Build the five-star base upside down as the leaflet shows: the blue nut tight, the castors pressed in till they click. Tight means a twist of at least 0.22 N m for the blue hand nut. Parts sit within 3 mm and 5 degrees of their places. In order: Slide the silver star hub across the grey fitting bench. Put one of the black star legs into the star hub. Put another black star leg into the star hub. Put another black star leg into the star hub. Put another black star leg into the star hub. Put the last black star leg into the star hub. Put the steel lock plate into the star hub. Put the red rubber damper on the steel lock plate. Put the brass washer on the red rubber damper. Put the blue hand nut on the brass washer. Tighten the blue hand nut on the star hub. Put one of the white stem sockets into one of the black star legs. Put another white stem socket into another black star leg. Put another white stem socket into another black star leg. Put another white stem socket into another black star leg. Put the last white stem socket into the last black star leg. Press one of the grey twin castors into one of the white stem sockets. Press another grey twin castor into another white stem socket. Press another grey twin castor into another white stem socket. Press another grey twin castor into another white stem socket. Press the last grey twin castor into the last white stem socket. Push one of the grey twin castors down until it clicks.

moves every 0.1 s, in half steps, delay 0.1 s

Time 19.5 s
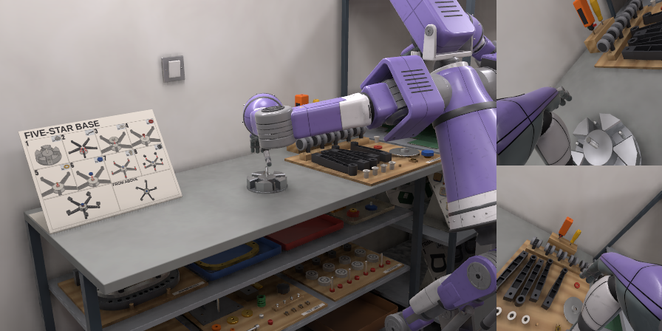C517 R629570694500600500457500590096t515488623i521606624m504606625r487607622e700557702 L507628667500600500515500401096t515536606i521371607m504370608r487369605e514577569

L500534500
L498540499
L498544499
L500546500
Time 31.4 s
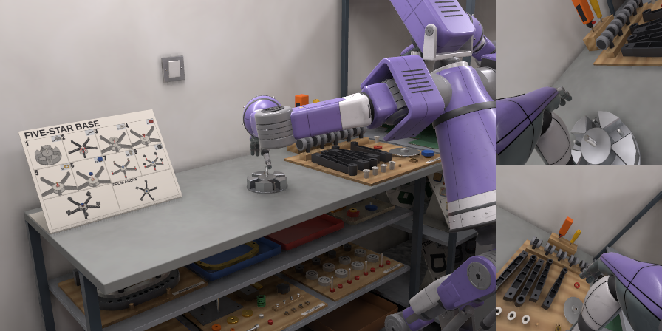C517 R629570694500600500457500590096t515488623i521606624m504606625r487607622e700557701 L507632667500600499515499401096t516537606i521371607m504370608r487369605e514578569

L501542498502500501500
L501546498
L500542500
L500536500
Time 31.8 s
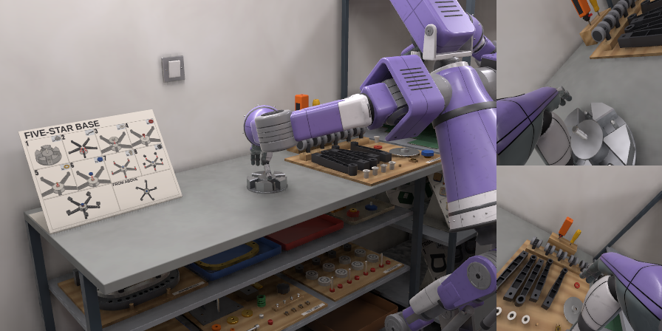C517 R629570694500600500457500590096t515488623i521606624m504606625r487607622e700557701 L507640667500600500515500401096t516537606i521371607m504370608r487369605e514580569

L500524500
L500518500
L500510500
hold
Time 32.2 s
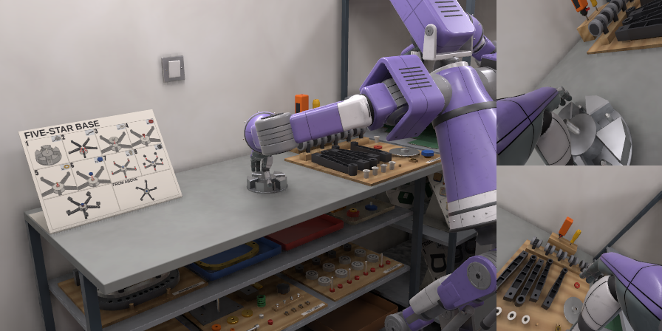C517 R629570694500600500457500590096t515488623i521606624m504606625r487607622e700557701 L507645667500600500515500401096t516537606i521371607m504370608r487369605e514582570

hold
Lt499500501
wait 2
L500498500
L500486500t499499500
L500472500t500499500
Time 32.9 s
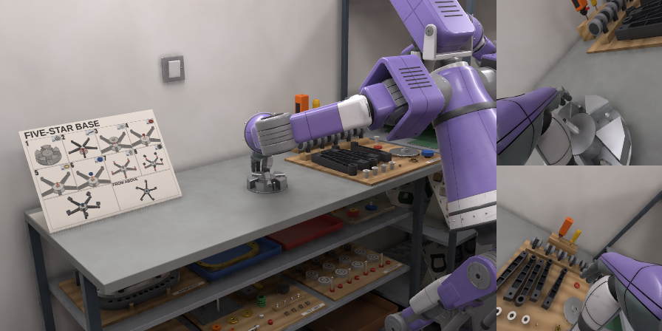C517 R629570694500600500457500590096t515488623i521606624m504606625r487607622e700557701 L507645667500600500515500401096t515537607i521371607m504370608r487369605e514582570

L500456500
L499444502t501500500
L500434500
L500432500
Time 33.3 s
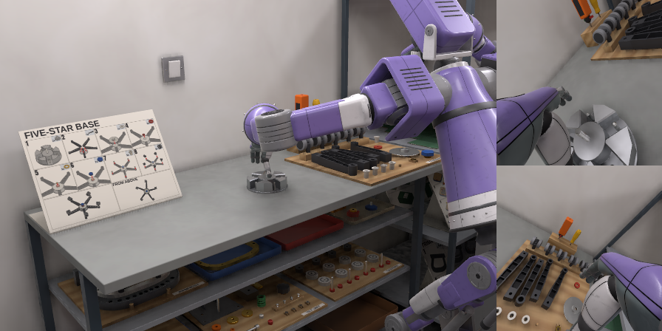C517 R629570694500600500457500590096t515488623i521606624m504606625r487607622e700557701 L507635667500600500515500401096t515536607i521371607m504370608r487369605e514580569

L500440500
L500456500
L502476501
hold
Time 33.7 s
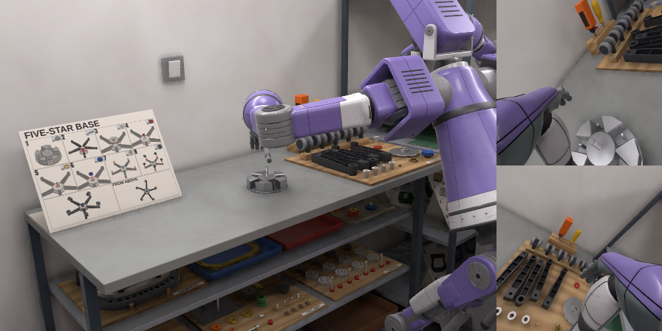C517 R629570694500600500457500590096t515488623i521606624m504606625r487607622e700557701 L507624667500600500515500401096t515536606i521371607m504370608r487369605e514577569

hold
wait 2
Ri501500500r500492501
Ri502500500m501500500r500462496
Rm502500500r502437471
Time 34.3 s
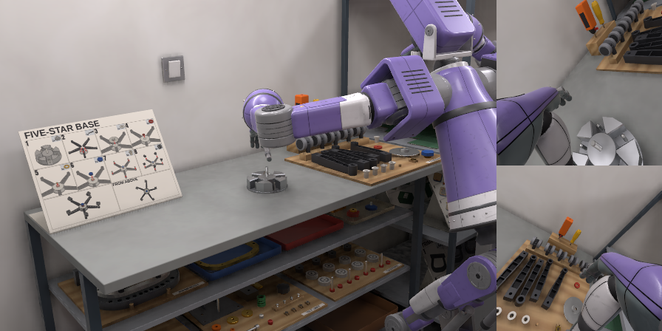C517 R629570694500600500457500590096t515488623i522605624m504606625r487601622e700557701 L507623667500600500515500401096t515536606i521371607m504370608r487369605e514577569

Rm502500500r502447450
Ri501500500r503474454
Rr501496474
hold
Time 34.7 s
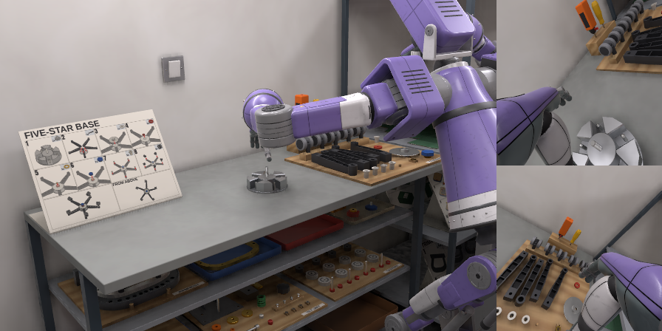C517 R629570694500600500457500590096t515488623i523605624m506606625r490539573e700557701 L507623667500600500515500401096t515536606i521371607m504370608r487369605e514577569

Rr500501496
R500492500t500505501i500491501m500494500 L500492500t500496505i500505505m500505505r500506505
R499480502500502500500t500511501i500486501m500489500e502476494 L501478498
R494476508500510500500t500511501i500487500m500488500e504458491 L502460496t500496504i500506504m500505504r500505504e499486497
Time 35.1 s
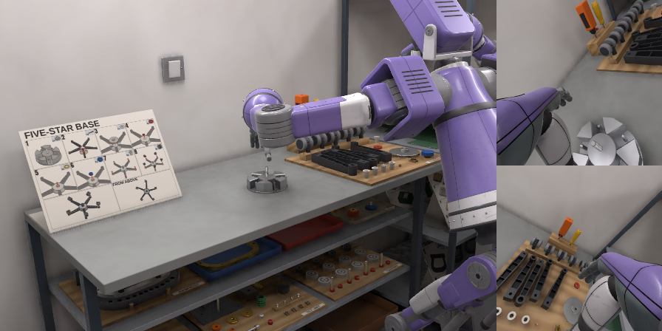C517 R629569694500600500457500590095t515491624i524599625m506603625r490541567e699557701 L507622667500600500515500401096t515534609i521373610m504372611r487372607e514577569

R489484521500526500500t500513500i500489500m500488500e497454492 L503446493t500496503i500507505m500505504r500505504
R481494535500540500500t500512500i500488500m500488500e487444490 L507430483m500505504r500505504
R476502546500550500500t500512500i500487500m500488500e476442490 L516424472498498499500t500497502m500505504r500505504
R472500551502558501500t500513500i500488500m500488500e466436488 L525420456t500497502i500505504m500505504r500505504
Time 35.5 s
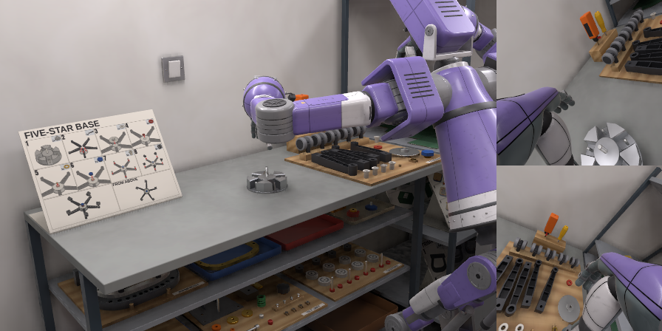C517 R626566700501600499477501597063t515507624i524583625m506587625r490541566e698547700 L509610665500600500515500401096t515529613i521380615m504379616r487379613e514573567

R471500553502562501500t500511500i500495500m500488500e456434486 L535430439500496500500t500497501i500505503m500505503r500505504
R470500555500564500500t500509500i500495500m500495500e450432481 L540446426500496500500t500497502i500506504m500505504r500506504
R472500555502562501500t500502500m500495500e441438479 L543462425500496500500t500496502i500506503m500505503r500506504
R471506557502562501500t500503500e434450483 L541478430499496497500t500496503i500505503m500505503r500506503
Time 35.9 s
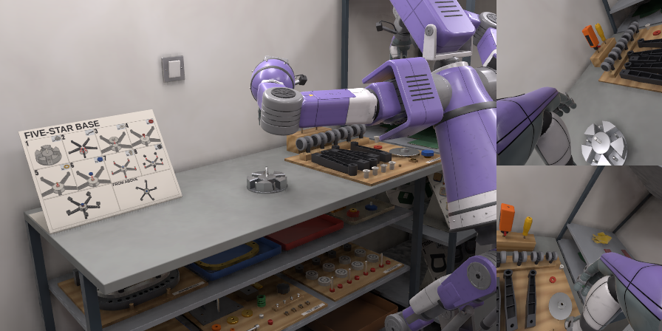C517 R620566711500600499521501598040t515520624i524573625m506575625r490541566e690534697 L516597652499600500518500402096t515525616i521386620m504385621r487385618e517565557

R469514557502562501500i500498500r500500499e427468488 L534488441499496497500t500495503i500505503m500506503r500506503
R469532557500564500500t501511498i500494499m500494498r500500497e421484492 L527494453t500496503i500504503m500505503r500506502
R471554553500560500500t500501500i500499500m500499500r500499500e421500497 L519500467t500496502i500505502m500505502r500505502
R473574549502554501500i500502500m500501500r500500501e422508499 L510500481t500495502i500505502m500505501r500504501
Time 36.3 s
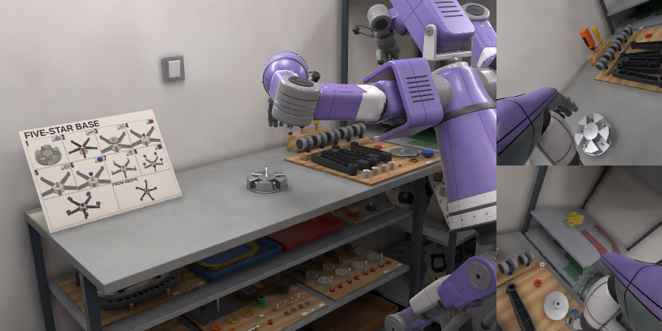C517 R614571723500600499562501579028t516526624i524569625m506570624r490541565e675526694 L523594640500600500520500402096t515520619i521392623m504391624r488393621e525557543

R478590541503546499500e434526507 L505500493500498500500t500493504i500504502m500505501r500506500
R482598532503536499500 Lt500495503i500502501m500504501
R488604523500526500500 L500500500t500496502i500503501m500506500r500505500
R490604518502518501500 Lt500496502i500504500r500505500
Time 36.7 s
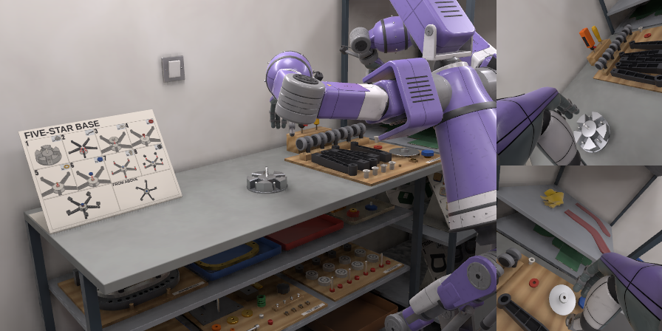C517 R610590731501600500583500556035t515522624i524572625m506572625r490540566e661532695 L524595639500600500521500402096t515513623i521397625m504397625r488400621e527556541

R493604512502514501500 Lt500496501i500503500m500505500r500505500
R494604508502510501500 Lm500505500r500505500
R498598506500506500500 Lt500494501m500505500r500505500
R498586504500504500500 Lt500494501i500496498m500505500r500505500
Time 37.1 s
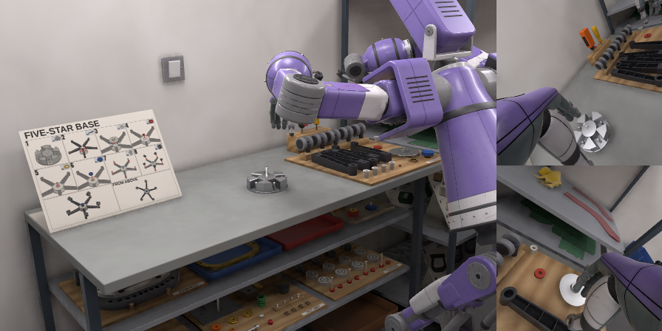C517 R608611733500600500588500548035t515522624i524572625m506572625r490541566e655544699 L524594639500600500521500402090t515509624i521405627m504404625r488406621e527556540

R499572502 Li500493498m500505500r500505500
R499554502 Lt500497499i500491497m500505500r500505500
R500540500 Lt500497500m500505500r500505500
R500522500 Lt500496500m500505500r500505500
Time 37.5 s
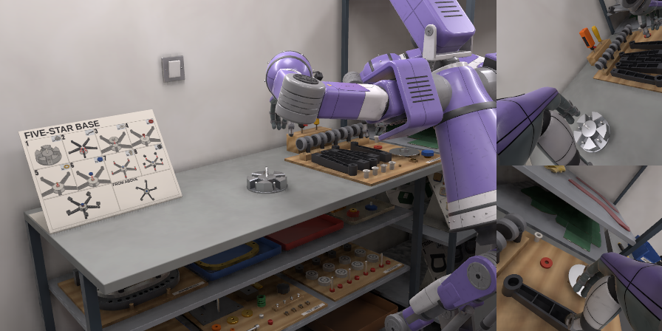C517 R608626733500600500589500546035t515522624i524572625m506572625r490541566e653554701 L524594639500600500521500402081t515502624i521401626m504411625r488413621e527556541

R500510500 Lt500495500m500505500r500505500
Lm500505500r500505500
R500500500500502500500 Lt500496500m500505500r500505500
Lt500496500m500505500r500505500
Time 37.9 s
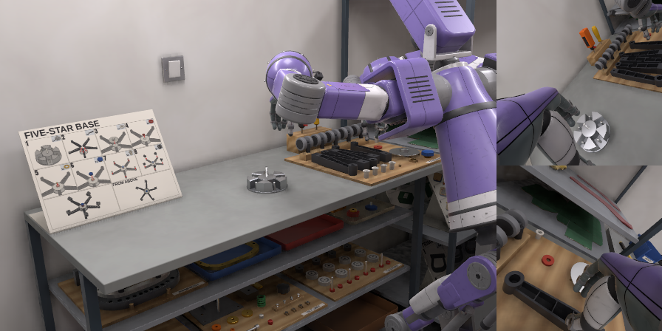C517 R608627733500600500589500546035t515522624i524572625m506572625r490541566e653554701 L524594639500600500521500402073t515497624i521400626m504417625r488419621e527556541

Lt500496500m500505500r500505500
Lt500496500m500505500r500505500
Lt500496500m500505500r500505500
Lt500496500m500505500r500505500
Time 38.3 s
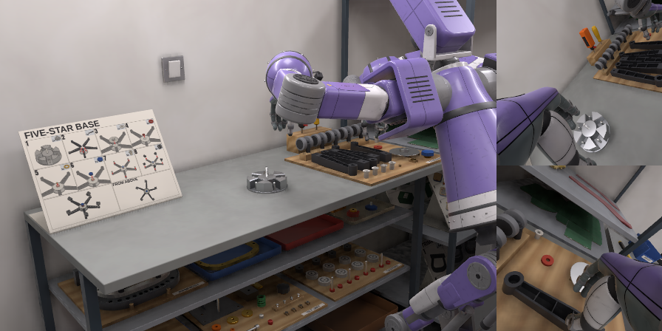C517 R608627733500600500589500546035t515522624i524572625m506572625r490541566e653554701 L524594639500600500521500402066t515492625i521400626m504423625r488425621e527556541

Lt500496500m500505500r500505500
Lt500496500m500505500r500505500
Lt500496500m500505500r500505500
Lt500496500m500505500r500505500
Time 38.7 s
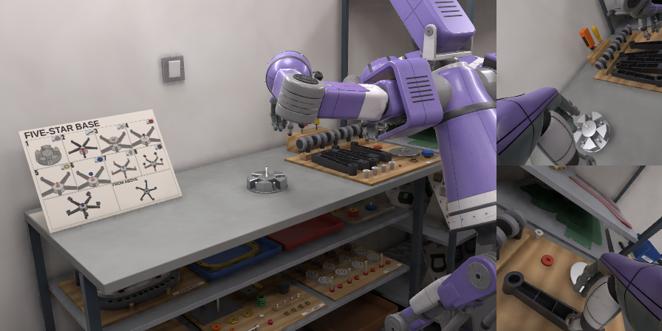C517 R608627733500600500589500546035t515522624i524572625m506572625r490541566e653554701 L524594639500600500521500402058t515488625i521400626m504429625r488431621e527556541

Lt500496500m500505500r500505500
Lt500496500m500505500r500505500
Lt500496500m500505500r500505500
Lt500496500m500505500r500505500
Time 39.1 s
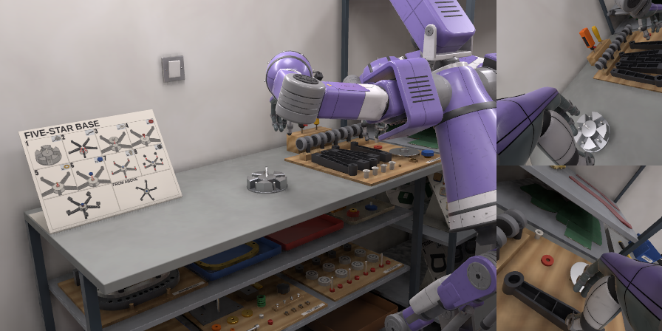C517 R608627733500600500589500546035t515522624i524572625m506572625r490541566e653554701 L524594639500600500521500402050t515483625i521400626m504436625r488437622e527556541

Lt500496500m500505500r500505500
Lt500496500m500505500r500505500
Lt500495500m500505500r500505500
Lt500495500m500505500r500505500
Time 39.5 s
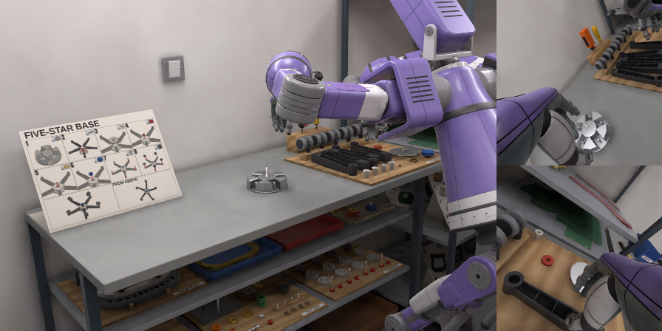C517 R608627733500600500589500546035t515522624i524572625m506572625r490541566e653554701 L524594639500600500521500402042t515478625i521400626m504442625r488444622e527556541

Lt500495500m500505500r500505500
Lt500495500m500505500
Lt500495500m500504500
Lt500495500
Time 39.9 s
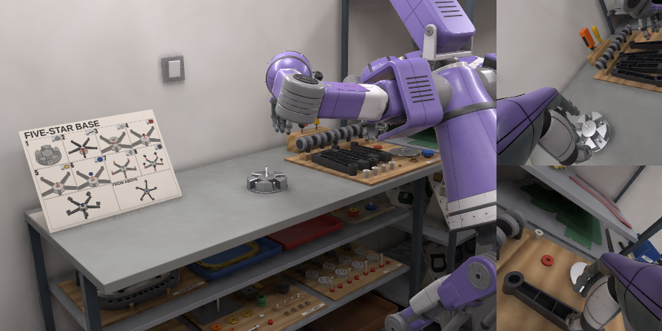C517 R608627733500600500589500546035t515522624i524572625m506572625r490541566e653554701 L524594639500600500521500402033t515472625i521400626m504448626r488449622e527556541

Lt500495500
Lt499495500
Lt499495500
Lt500495500
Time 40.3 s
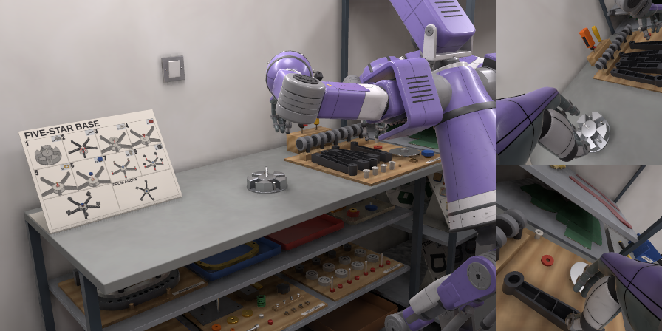C517 R608627733500600500589500546035t515522624i524572625m506572625r490541566e653554701 L524594639500600500521500402026t515465625i521400626m504450625r488449622e527556541

Lt500495500
Lt500495500
Lt500495500
Lt500496499i500499500m500501500r499489501
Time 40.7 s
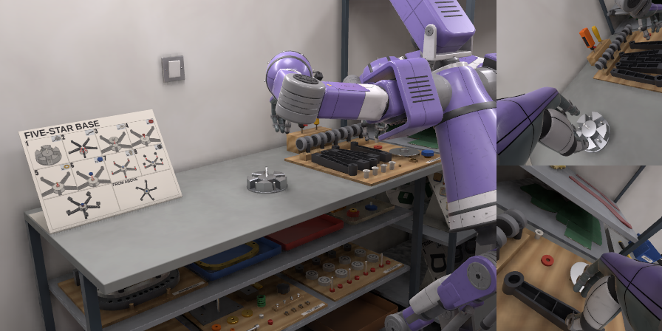C517 R608627733500600500589500546035t515522624i524572625m506572625r490541566e653554701 L524594639500600500521500402020t515460625i521400626m504450625r488449622e527556541

Lt502485494i500507502m500504498r500480500
Lt500498500i500501500m500500499r500502500
Lm500499500r500507499
Lm500499500r500507499
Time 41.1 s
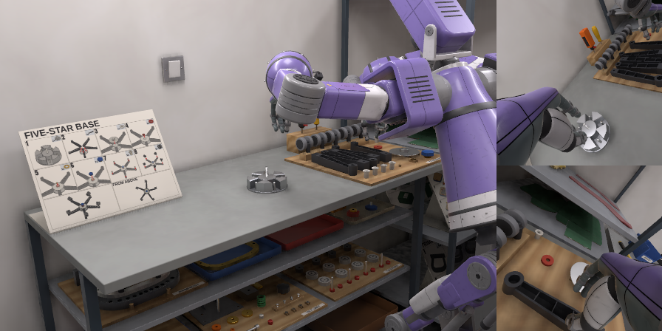C517 R608627733500600500589500546035t515522624i524572625m506572625r490541566e653554701 L524594639500600500521500402011t516453623i520405627m504450625r487441623e527556541

Lr500505499
Li501496498
Li501496498
Lt501489495i500499500m500504498r500480500
